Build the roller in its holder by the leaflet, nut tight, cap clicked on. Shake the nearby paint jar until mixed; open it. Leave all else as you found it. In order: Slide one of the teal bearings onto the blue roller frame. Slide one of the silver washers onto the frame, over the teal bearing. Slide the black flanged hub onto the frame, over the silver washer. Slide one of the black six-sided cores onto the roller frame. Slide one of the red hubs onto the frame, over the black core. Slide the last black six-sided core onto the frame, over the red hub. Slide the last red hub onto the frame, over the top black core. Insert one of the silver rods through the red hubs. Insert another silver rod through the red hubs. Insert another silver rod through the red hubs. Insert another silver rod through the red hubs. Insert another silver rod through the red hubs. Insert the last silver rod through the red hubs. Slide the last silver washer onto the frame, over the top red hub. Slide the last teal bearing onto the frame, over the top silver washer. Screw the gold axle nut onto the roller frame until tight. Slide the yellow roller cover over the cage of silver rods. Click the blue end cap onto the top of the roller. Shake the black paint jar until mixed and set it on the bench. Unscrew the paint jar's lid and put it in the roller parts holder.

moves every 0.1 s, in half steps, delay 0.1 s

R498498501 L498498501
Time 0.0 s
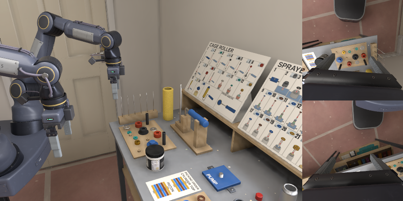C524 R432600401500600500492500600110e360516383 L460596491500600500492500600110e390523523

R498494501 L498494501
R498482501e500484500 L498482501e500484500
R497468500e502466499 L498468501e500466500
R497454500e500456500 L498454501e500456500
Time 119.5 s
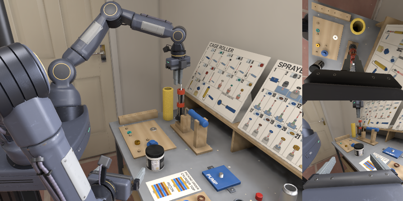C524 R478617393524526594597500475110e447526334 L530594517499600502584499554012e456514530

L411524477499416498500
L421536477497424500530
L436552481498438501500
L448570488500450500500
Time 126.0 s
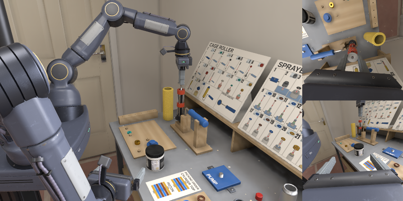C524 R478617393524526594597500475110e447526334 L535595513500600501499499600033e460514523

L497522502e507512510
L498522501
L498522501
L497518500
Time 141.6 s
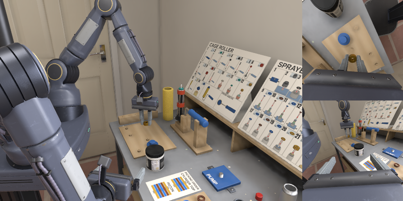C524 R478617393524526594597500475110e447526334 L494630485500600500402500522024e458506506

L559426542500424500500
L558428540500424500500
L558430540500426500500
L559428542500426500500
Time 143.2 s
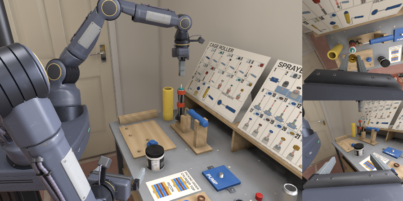C524 R478617393524526594597500475110e447526334 L535583513501600500503500400024e459506501

hold
hold
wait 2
L498522501
L498546501501500502500e518516490
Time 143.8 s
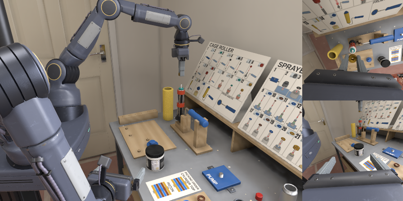C524 R478617393524526594597500475110e447526334 L535584513501600500503500400024e459506501

L498550501e522518482
L498542501e517514486
L498528501
L497520502
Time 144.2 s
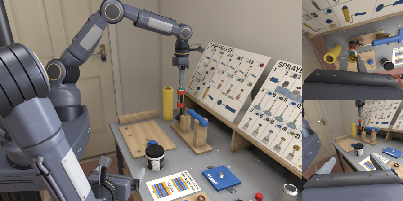C524 R478617393524526594597500475110e447526334 L535594513500600500503500400024e462509499

L497516502
L498516501
hold
hold
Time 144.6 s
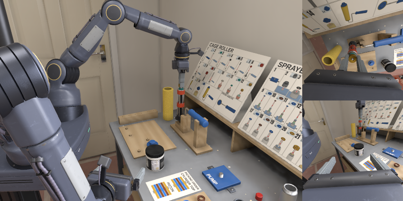C524 R478617393524526594597500475110e447526334 L535597513500600500503500400024e464510499

L498502501500548500500
L498502501500598500500
L498502501500614500500
L497502502500616500500
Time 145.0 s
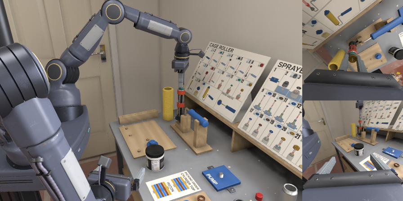C524 R478617393524526594597500475110e447526334 L535597513500600500458500409024e463510501

L497502502500616500500
L497502502500618500500
L497502502500620500500
L497502502500618500500
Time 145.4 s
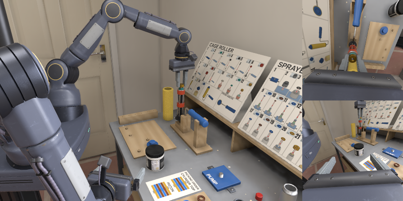C524 R478617393524526594597500475110e447526334 L535597513500600500404500473024e462510507

L497502502500616500500
L497502502500618500500
L497502502502618499500
L497502502502618499500
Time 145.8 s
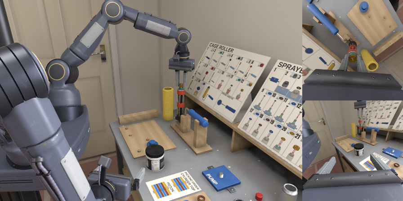C524 R478617393524526594597500475110e447526334 L535597513499600500417500556024e462511513

L497502502500620500500
L497502502500620500500
L498502501500618500500
L500502503500618500500e502516530
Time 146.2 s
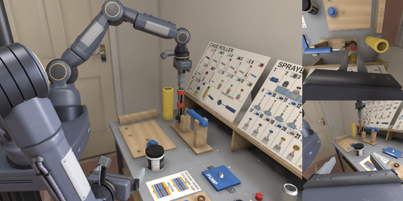C524 R478617393524526594597500475110e447526334 L535597513500600500490500599024e461512518

L500502503500620500500
L498502501502618499500
L498502501502616499500
L498502501502618499500
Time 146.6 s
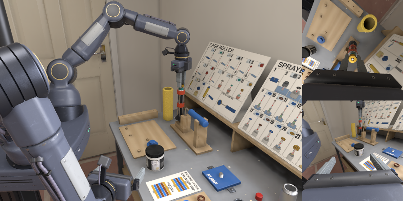C524 R478617393524526594597500475110e447526334 L535597514499600500570501572024e461515524

L500502503500620500500
L500502503500620500500
L498502501500618497500
L498502501500616497500
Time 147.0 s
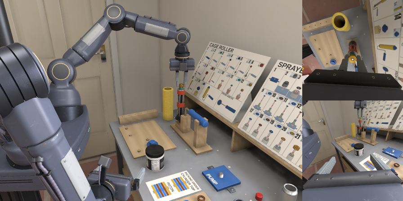C524 R478617393524526594597500475110e447526334 L535597514499600500600501491024e461518528

L500502500499618498500
L500502500500618500500
L500502500499618498500
L498502501499612498500e502522523
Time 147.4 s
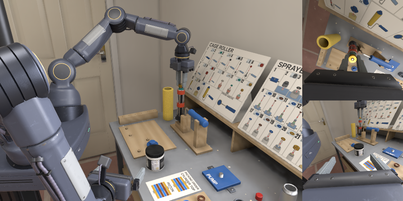C524 R478617393524526594597500475110e447526334 L535597514499600500558500418024e461521531

L498502501500580497500
L498502501499546498500
L498502501500532500500
L498502501500528500500
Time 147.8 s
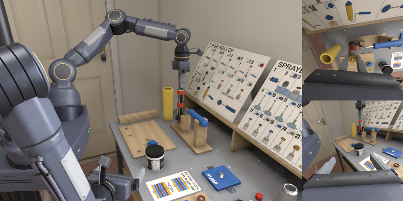C524 R478617393524526594597500475110e447526334 L535597513500600500509500400024e461524535

L498502501500528500500
L498502501500528500500
L498502501500528500500e502514510
L497502500500528500500e507542531
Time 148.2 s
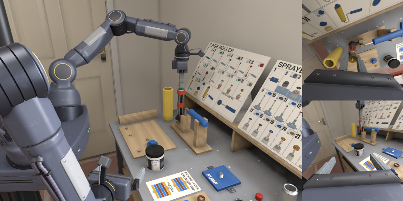C524 R478617393524526594597500475110e447526334 L535597513499600500489500401024e462524535

L497502500500522500514e508560543
L498502501500512500512
Le502520510
hold
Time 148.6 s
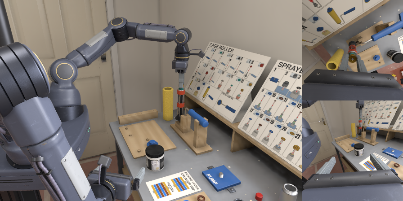C524 R478617393524526594597500475110e447526334 L535598513499600500476500403024e463532542

hold
hold
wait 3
L498496501500452500500
L498496501502404499500e498492494
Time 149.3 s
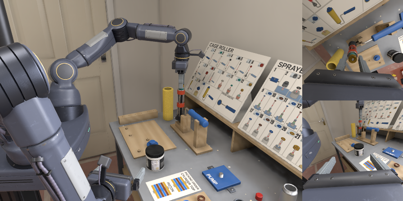C524 R478617393524526594597500475110e447526334 L535598513499600500476500403036e463533542

L497496502502386499500
L497498502500384500500
L497498500500386500500
L497498500500386500500
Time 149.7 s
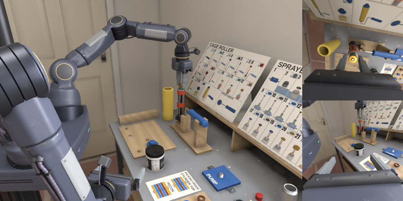C524 R478617393524526594597500475110e447526334 L535598514499600500552500415036e462530540

L497498502500384500500e498486490
L497500502500382500500
L498500501502384499500
L497498500500384500500
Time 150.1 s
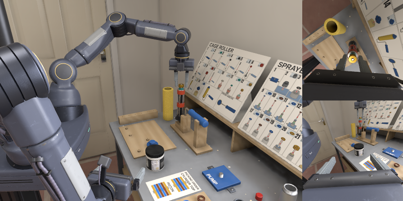C524 R478617393524526594597500475110e447526334 L535598514500600500599500485036e461526537

L496498498500384500500e501488487
L496498501500384500500
L497498500500384500500
L497498500500384500500
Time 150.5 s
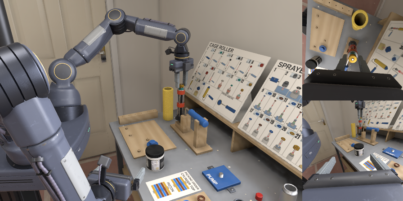C524 R478617393524526594597500475110e447526334 L535598514500600500575500566036e461522534

L497498500500386500500
L498498501500382500500e503492483
L498498501500384500500
L497500500500384500500
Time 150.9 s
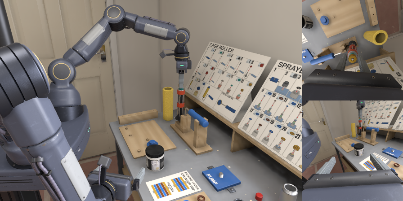C524 R478617393524526594597500475110e447526334 L535597513500600500497500600036e461519530

L497500500500386500500
L499498498500382500500
L500498500500384500500e503492483
L498498501500384500500
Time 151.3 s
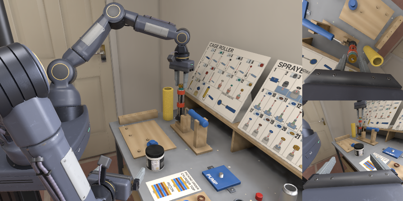C524 R478617393524526594597500475110e447526334 L535598513499600500421499562036e461516525

L498500501500384500500
L500498500502386499500
L498498501502386499500
L497498502500386500500e502494482
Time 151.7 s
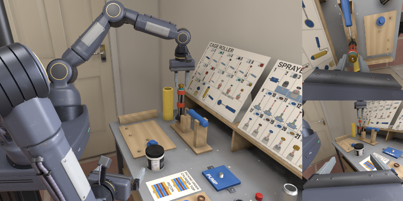C524 R478617393524526594597500475110e447526334 L535598513499600500402499479036e461514520

L497498502499384498500
L498498501500388500500
L498498501500416500500
L498500501500444500500
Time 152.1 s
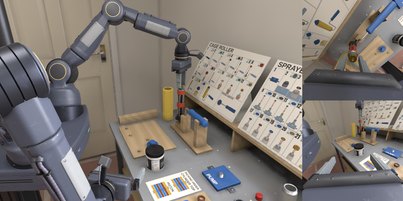C524 R478617393524526594597500475110e447526334 L535597513500600500452499412036e461512516

L498500501502458499500
L498500501500460500500e506498474
L496500501500460500500e509494440
L498498501500466500480e512494426
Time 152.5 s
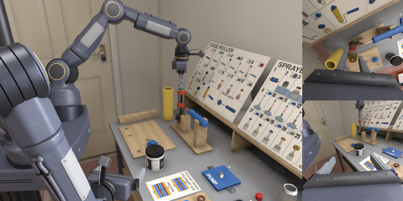C524 R478617393524526594597500475110e447526334 L535598513500600500487500401036e462511512

L500496500502482499500
hold
hold
hold
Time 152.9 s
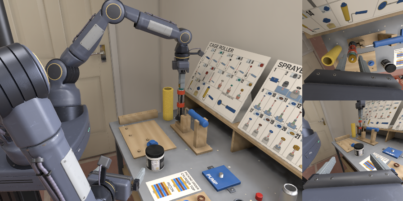C524 R478617393524526594597500475110e447526334 L535598513500600500503500400036e463510502

hold
hold
hold
L496498501498548501500
L496498501498596501500
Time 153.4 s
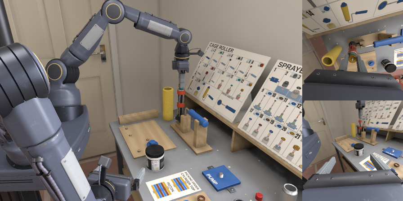C524 R478617393524526594597500475110e447526334 L535598513500600500503500400025e463510502

L496498501500612500500
L497498502500616500500
L497498502500614500500
L497498502500616500500
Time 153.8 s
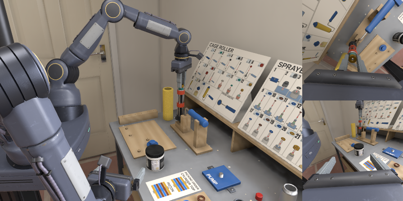C524 R478617393524526594597500475110e447526334 L535598513500600500431500427025e462510508

L497498502500616500500
L497498502500616500500
L497498502502618499500
L500498503502618499500
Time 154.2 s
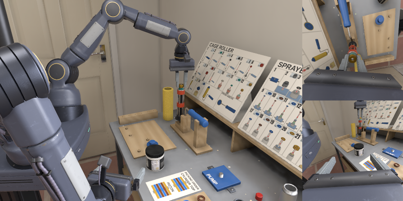C524 R478617393524526594597500475110e447526334 L535598513500600499400500506025e462511513

L500498503502614499500
L498498501500616500500
L498498501500618500500
L500498503500616500500
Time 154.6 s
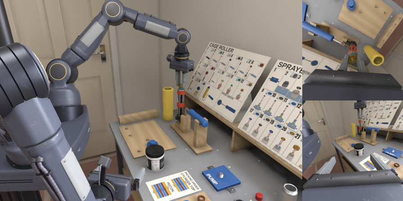C524 R478617393524526594597500475110e447526334 L535598513499600500440500580025e461513518

L500500503500616497500
L500500503500616497500
L498500501502614499500
L498500501502616499500e503518525
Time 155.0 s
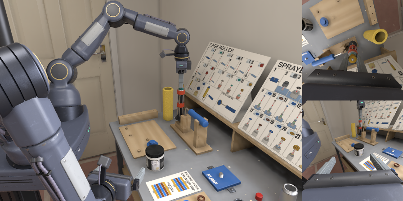C524 R478617393524526594597500475110e447526334 L535598514500600499523501597025e461515523

L500500500502616499500
L500500500502616499500
L500500500500618497500
L500500500499618498500
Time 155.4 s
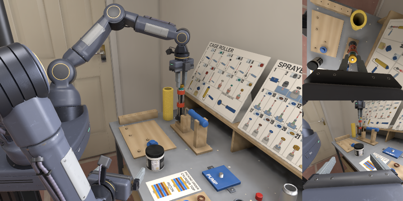C524 R478617393524526594597500475110e447526334 L535598514499600500589501545025e461518528

L500500500499618498500
L500500500500614497500
L499500498500616497500
L499500498499618498500
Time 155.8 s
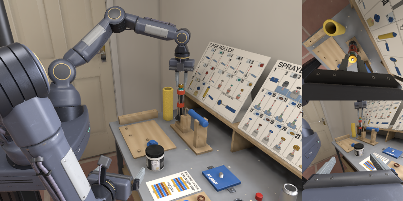C524 R478617393524526594597500475110e447526334 L535598514499600500592501460025e461521532

L500500500499616498500
L498500501499608498500e504520519
L498498501499578498500
L498498501500546500500
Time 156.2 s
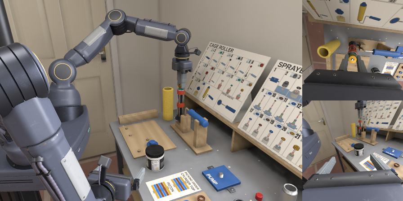C524 R478617393524526594597500475110e447526334 L535598514499600500529500404025e461524535

L498498501500532500500
L497498500499528498500
L497498500500528497500
L498498501500528500500
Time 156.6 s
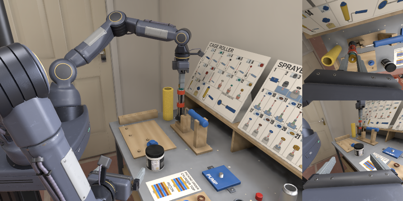C524 R478617393524526594597500475110e447526334 L535598513499600500500500400025e462526537

L498500501500528500500e505518511
L497500500500528500514e506546533
L498500501499518498511e507550534
hold
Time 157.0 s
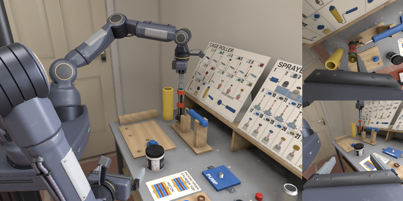C524 R478617393524526594597500475110e447526334 L535598513499600500479500402025e462530540

L498498501502502499500
hold
L497498500500500500500
hold
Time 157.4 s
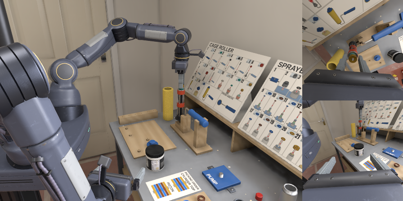C524 R478617393524526594597500475110e447526334 L535598514500600500475500403036e462533542

hold
hold
L497498500500452500500e502500499
L497498500500402500500
L498500501500384500500
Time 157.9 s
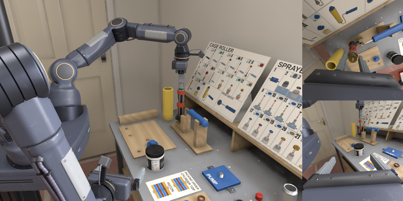C524 R478617393524526594597500475110e447526334 L535598514500600500489500401036e462533542

L498498501500386500500
L497498502500384500500e499486488
L496498501500384500500
L497498502500382500500
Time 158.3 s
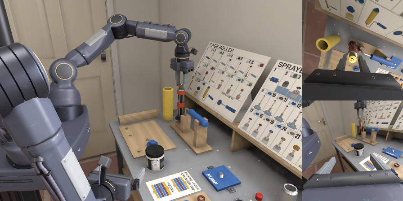C524 R478617393524526594597500475110e447526334 L535598514500600500569500427036e462529540

L498498501502386499500
L497498500500386500500e501488487
L497498500500382500500
L497500500500382500500
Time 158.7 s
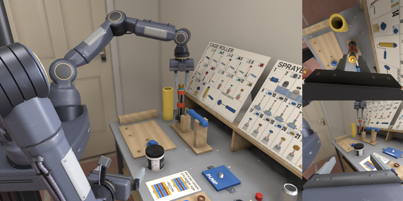C524 R478617393524526594597500475110e447526334 L535598514500600500600500506036e461525537

L497498500500386500500
L497498500500384500500e501490484
L496498501500382500500
L497500500500384500500
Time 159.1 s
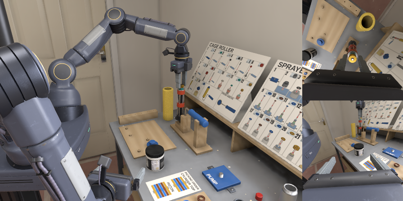C524 R478617393524526594597500475110e447526334 L535598514500600500559500581036e461521533

L498498501500386500500
L498498501500384500500
L497498500500382500500e503490483
L497498500500384500500
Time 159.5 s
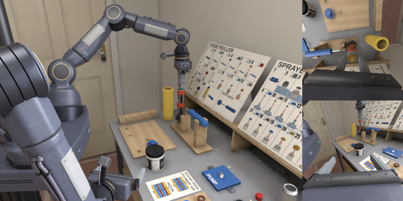C524 R478617393524526594597500475110e447526334 L535598514500600500476500597036e461518528

L498500501500386500500
L500498500500386500500
L498498501500384500500
L498498501499384498500e502492482
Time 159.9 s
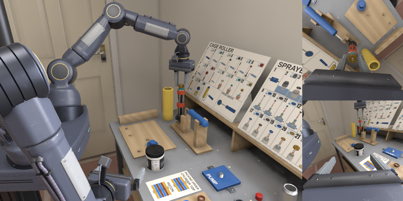C524 R478617393524526594597500475110e447526334 L535598513499600500410499544036e461516524

L498498501500384500500
L497498500500382500500
L497500500502384499500
L498498501502382499500e503494481
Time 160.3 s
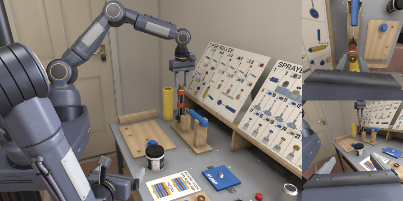C524 R478617393524526594597500475110e447526334 L535598513499600500409499459036e461513519

L498498501500388500500
L498500501500418500500
L498500501500444500500
L498498501500456500500
